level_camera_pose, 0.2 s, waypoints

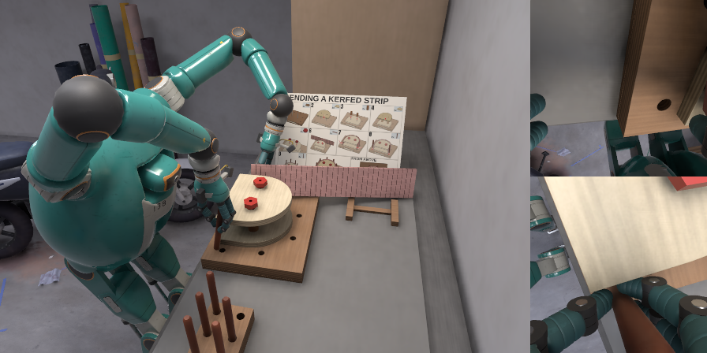R -152 604 746, 3 100 6, 87 0 -49, 4, tips 0 -12 144, 12 7 146, -12 12 147. L -55 651 1050, -35 92 -20, -16 -27 -95, 109, tips 0 64 146, 12 -63 147, -12 -63 147. Base. Camera 739, -3 53 85, 100 6 0
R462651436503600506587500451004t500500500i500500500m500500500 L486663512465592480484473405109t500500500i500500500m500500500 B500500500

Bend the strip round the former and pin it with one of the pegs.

R462651435504600506588500452000t500507497i500496499m500489495 L487663513465592481484474405109t500500499
